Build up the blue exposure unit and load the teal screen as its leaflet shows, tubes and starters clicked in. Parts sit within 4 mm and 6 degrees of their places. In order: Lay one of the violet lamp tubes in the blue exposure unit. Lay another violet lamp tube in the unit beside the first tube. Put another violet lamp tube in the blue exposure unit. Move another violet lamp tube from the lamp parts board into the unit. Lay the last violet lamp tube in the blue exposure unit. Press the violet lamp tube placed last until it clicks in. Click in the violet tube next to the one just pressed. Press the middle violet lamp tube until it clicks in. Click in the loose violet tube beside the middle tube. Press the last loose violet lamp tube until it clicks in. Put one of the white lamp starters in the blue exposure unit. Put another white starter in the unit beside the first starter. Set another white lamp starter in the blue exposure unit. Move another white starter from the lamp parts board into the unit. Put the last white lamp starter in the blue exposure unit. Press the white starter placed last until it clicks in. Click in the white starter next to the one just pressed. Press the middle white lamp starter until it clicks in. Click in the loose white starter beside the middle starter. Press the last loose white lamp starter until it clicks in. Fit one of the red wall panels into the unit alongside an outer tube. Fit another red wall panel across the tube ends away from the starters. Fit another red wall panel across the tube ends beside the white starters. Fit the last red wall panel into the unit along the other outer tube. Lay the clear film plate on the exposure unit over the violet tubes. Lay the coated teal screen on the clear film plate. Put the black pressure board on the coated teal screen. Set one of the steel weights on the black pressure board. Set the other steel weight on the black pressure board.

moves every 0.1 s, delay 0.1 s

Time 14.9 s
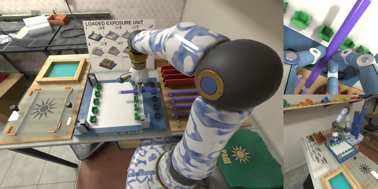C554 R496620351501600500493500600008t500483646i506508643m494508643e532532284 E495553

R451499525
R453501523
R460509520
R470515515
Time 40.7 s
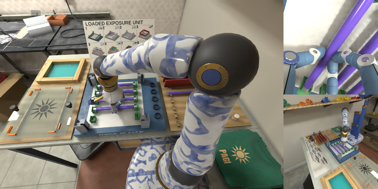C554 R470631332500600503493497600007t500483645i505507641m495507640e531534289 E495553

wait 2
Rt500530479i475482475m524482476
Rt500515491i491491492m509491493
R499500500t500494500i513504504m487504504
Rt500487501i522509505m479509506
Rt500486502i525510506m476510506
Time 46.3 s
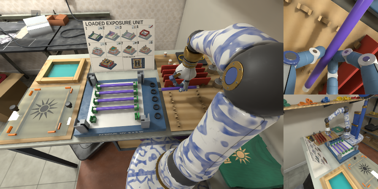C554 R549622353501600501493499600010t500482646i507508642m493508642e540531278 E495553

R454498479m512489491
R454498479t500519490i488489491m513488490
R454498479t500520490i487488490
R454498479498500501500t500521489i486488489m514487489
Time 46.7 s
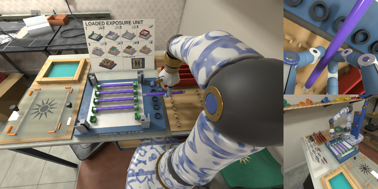C554 R529622344501600501493499600009t500482646i506508642m494508642e530530269 E495553

R453498479t500521488i486487488m515487488e485502485
R454499479t500522488i485487488m516486487
R454498479t500523487i484486487m516486486
R454498479i483486486m517486485
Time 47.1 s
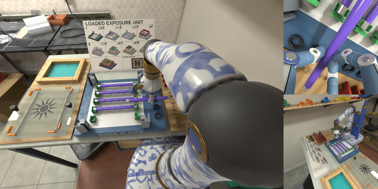C554 R508621336501600500493500600009t500482646i506508642m494508642e523531261 E495553

R453498479499500500500t500524486i483486485m518485484
R454498480t500525485i482485484
R454498480t500526485i481485484m519484483e498500501
R455499480t500526484i481484483m520484482
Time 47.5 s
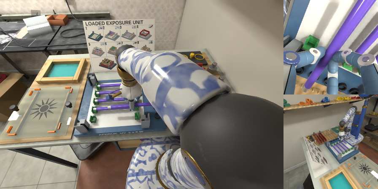C554 R488620327501600500493500600008t500482646i506508641m495508642e521531259 E495553

R463506483t500527483i480484482m521484481
R473511489e504498517
R485508495500500502500e500499509
Rt500528483i479483481m521483480
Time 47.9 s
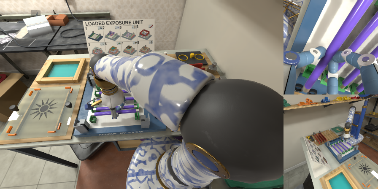C554 R472623320502600500493500600008t500483646i506508641m495508642e521531263 E495553

R499500500
hold
hold
R501507499501501499500
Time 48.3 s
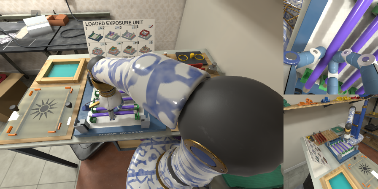C554 R471624319500600500493500600008t500483646i506508641m495508642e522531264 E495553

R501514498502502498500
R501513498
R500510499
R500509500
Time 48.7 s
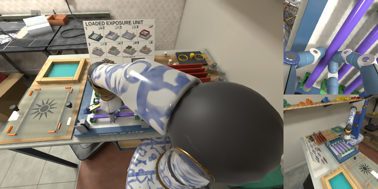C554 R471629319502600502495498600008t500483646i506508641m495508642e519532263 E495553

R499507500
hold
Re500501501
Ri479483481m522483480
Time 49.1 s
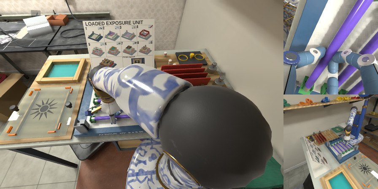C554 R471632319502600502495498600008t500483646i505508641m495508641e516532262 E495553

hold
Ri479484481
Rt500520488i486488489m515488488
Rt500505496i502498500m498497499
R499499500t500494500i514505505m486504504
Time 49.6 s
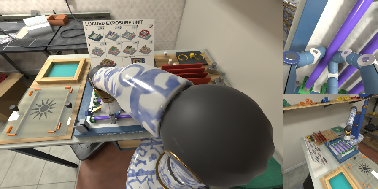C554 R471631319502600502494498600008t500483646i505508641m495508642e516532262 E495553

Rt500493501i517506505m484505505
Rt500493501i518505505m483505505
Rt500497501i508502502m491503503
R500497500i502500501m498501501
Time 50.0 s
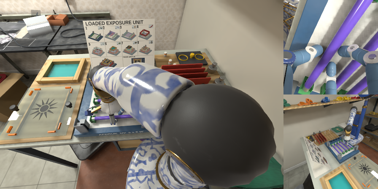C554 R471631319502600502495498600032t500475646i520513646m480512646e517532262 E495553

R500493500t500501500i498499500
R500483499499499501500m502499499e514497504
R501476498498499502500e514497499
R502483498498499501500e507499497
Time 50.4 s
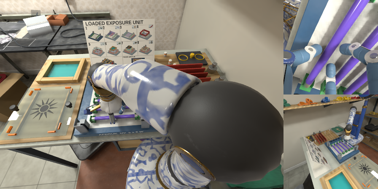C554 R471627319501600501494499600035t500475647i522512647m478513647e520531263 E495553

Re502500498
hold
hold
Rt500503500i497499500m502499500
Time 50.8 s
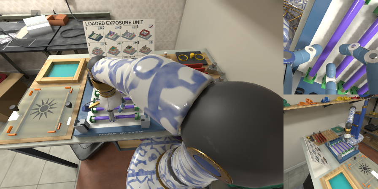C554 R471623318500600500493500600034t500475647i521512647m478512646e522531262 E495553

R500501500t500505500i495498500m504498500
R500502500t500505500i495497500
R500502500t500505500i495497500m504498500
Rt500505500i495497500m504498500
R500501500t500505500i495497500m504498500
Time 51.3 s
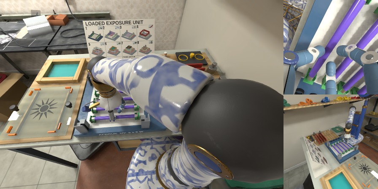C554 R471624318500600500493500600023t500481646i516510647m482510646e522531263 E495553

R500502500t500505500i495497500m504498500
Rt500505500i495497500m504497500
R500501500t500505500i495497500m504497500
R500501500t500505500i495497500m504497500
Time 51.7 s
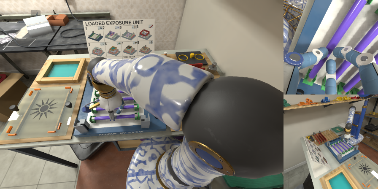C554 R471624318500600500493500600011t500487647i511506647m487508647e523531264 E495553

R500502500t500505500i495497499m504498500
R500503500t500505500i496497499m504498500
R500505500t500504500m505498500e498500501
R500508500m505497500e495500499
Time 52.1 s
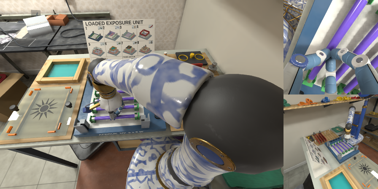C554 R471625318500600500493500600001t500492647i506504647m491505647e523531265 E495553

R499511500t500503499m502499499e494501500
R500515499500500500500t500506497i494496497m505497497e495501501
R500516498t500509495i491494495m507495495e496501500
R501513498500500500500e497501499
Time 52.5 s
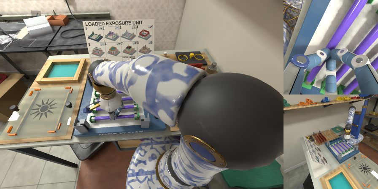C553 R470627319500600500494500600000t500491648i505504646m493505647e521531266 E495553

R502505498e502501499
R501496500t500510496e496502490
R500491511e490502494
R498488522m508495496e483502500
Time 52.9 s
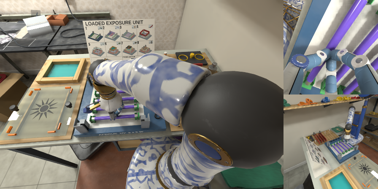C554 R471626318500600500493500600000t500493647i504504646m492504646e522531264 E495553

R498495529t500509495i491494494m509495495e472505500
R497504527t500510495i490493494m510494495
R499509518501500501500t500511494i489492493m511494493
R501511506t500511494i488492492m512493493
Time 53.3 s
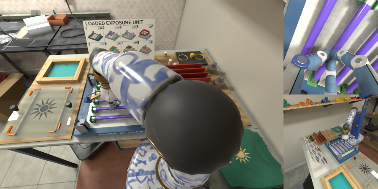C554 R470625329501600499493501600000t500493647i504504646m493504646e510534265 E495553

R501512500t500512493i487491491m513493491
R500513500t500507497i494496497m506497497
R500514500t500508496i493495496m507496496
R500513500m507496497
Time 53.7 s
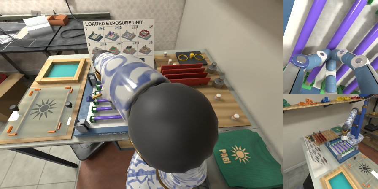C553 R470627331499600500493500600000t500493647i504504646m493504646e507535266 E495553

R500504499
R500495501
R499490512
R499489523i491494495m508495495
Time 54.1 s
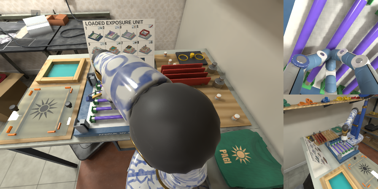C554 R470626331500600500493500600000t500493647i505504646m493504646e508534265 E495553

R498496528t500509495i490493494m510495494e478507513
R498504527t500510495i489493494m511494494e478509516
R498509517t500511494i488492492m512494493
R499511505t500512494i487492492m513493493
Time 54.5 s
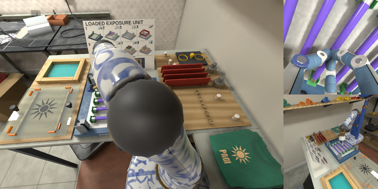C554 R469625342500600499493501600000t500493647i505504647m493504646e499538270 E495553

R501511500t500513494i486491491m514493492
R500513500t500507497i493495496m506497497
R500514500t500514492i484490489m515491490
R500512500t500515492i483489488m516490489
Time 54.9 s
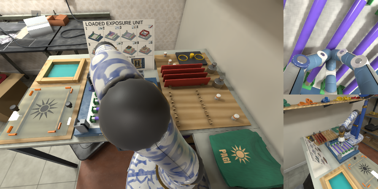C553 R469627343500600500493500600000t500494647i504504647m493504646e497539272 E495553

R500504500t500516491i482488487m517490488
R500495502i481488487m518489488
R499489513t500517490i480487486m519489487
R499488523t500518490i480487485m520489486
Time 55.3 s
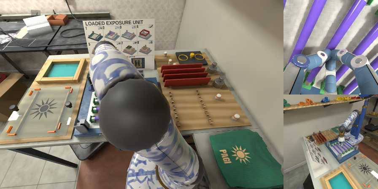C554 R469626343500600499493501600000t500494647i504504646m493503646e497539271 E495553

R498497528t500519489i479486483m521488485
R498504527t500519488i478486482m522488484e487510520
R499509517t500520487i477485481m523487483
R499511505501500501500t500521487i476485480m524487482
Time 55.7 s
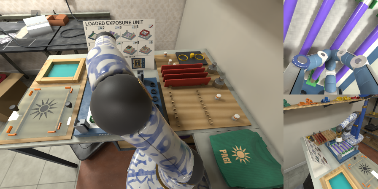C554 R469625354501600499494501600000t500494647i504504646m493503646e492543279 E495553

R500512500t500522486i475484479m525487481
R500512500t500516490i482488486m518490487
R500513500t500523485i474483477m526485479
R500511500i473483476m527485478
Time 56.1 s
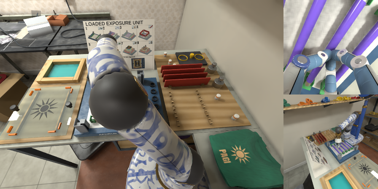C553 R468628356500600500493500600000t500495646i504504646m494504646e490544281 E495553

R500503501t500524484i472482475m528484477
R500494503i471482474m528484476
R499488513t500525483i471481473m529484475
R499488522t500526482i470481472m530483474
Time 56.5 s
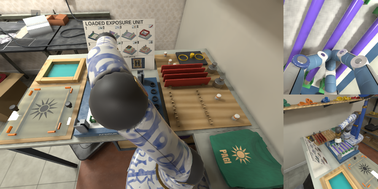C554 R468626357500600500493500600000t500495646i504504646m494503646e490544280 E495553

R498497528t500527481i469481471m531483473
R498504527i468480470m531483472
R499509517t500528480i468480469m532482471
R500511505t500529479i467479467m533482469
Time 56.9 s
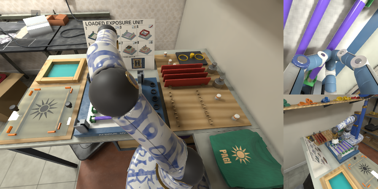C554 R468625367500600499493501600000t500495646i504504646m494503646e486549288 E495553

R500512500t500526481i469481470m530483472e500500501
R499512500t500520486i475485479m524486480
R499512500t500513491i483489486m516490487
R499510500t500525480i468480467m531481469
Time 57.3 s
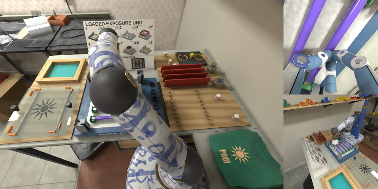C553 R467628368500600500493500600000t500496645i504505646m493504646e485550291 E495553

R500501501t500529477i465478461m534479464
R500492501i465478461m535479463
R500486500t500530476i464477460
R500486499t500531475i464477459m537479461
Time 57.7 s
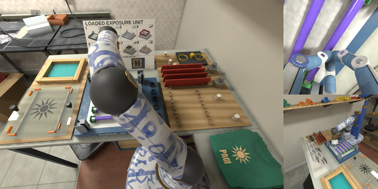C554 R468626368500600500494500600000t500495645i503505645m493503645e486550290 E495553

R500493500t500532475i463477458
Rt500533474i463476457m538479459
Rt500533473i462476455m539479458
Rt500534472i462475454m540478457
R500499500t500533472i462476455m538478457
R500495500t500521482i473483471m527484472
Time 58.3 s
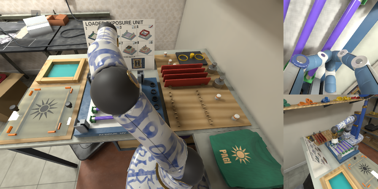C554 R468623368500600500494500600000t500496645i503505645m493503645e487549290 E495553

R500491500t500494496i500498494m502499494
Rt500475501i521511501m481511501
R501498499t500474502i524514503m478513503
Rt500481503i520512504m481511504
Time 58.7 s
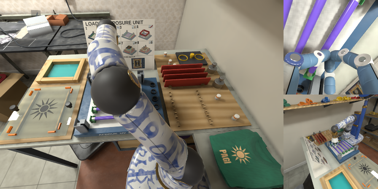C554 R467621368500600500494500600005t500487643i507505643m491503642e487549289 E495553

Rm491505502
Rt500499501i503501501m498502501
R500498500501500500500i501500500
R499494499502499500500t500501500i500499500
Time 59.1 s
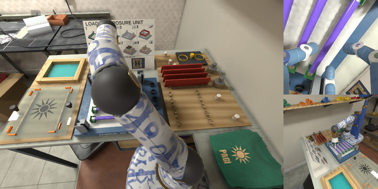C554 R468621368500600500494500600046t500468646i526517647m472514646e487549289 E495553

R498488497502498501500m501500500
R498482495503498501500t500501500
R498476493505497502500e506491483
R498470491506497502500t500501500i499499500m501500500e507490479
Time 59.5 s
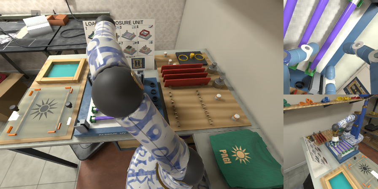C554 R467616367499600503491497600045t500469646i526516647m473515647e489547286 E495553

R498465489507496503500e511488477
R500462488507496504500e516487476
R503460486507496505500e520486476
R505460485506495506500e524486477
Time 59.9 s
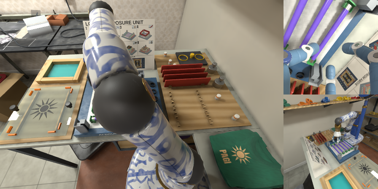C554 R466600363494599514486485598044t500470646i526515647m474515647e494541276 E495553

R509460485505495507500e528486480
R513463487504496508500e531486483
R516469489503496509500e535487488
R519476491501495509500e538489494
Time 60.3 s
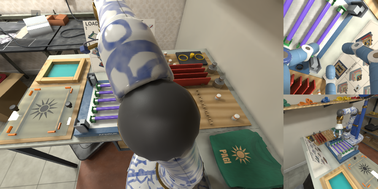C554 R469583356482596522481475595044t500470646i525515647m474515647e506535267 E495553

R520484495498495508500e538491502
R520494499496496508500e537493510
R518503503494497507500e536496516
R515511507492498505500e531498523
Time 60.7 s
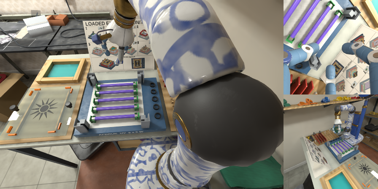C554 R477575354467593519479473594044t500470646i525515647m474515647e523531266 E495553

R509517511492499503500e524500527
R504520513492502501500e517503528
R498524513492503498500e508505529
R495527514493504496500e501506528
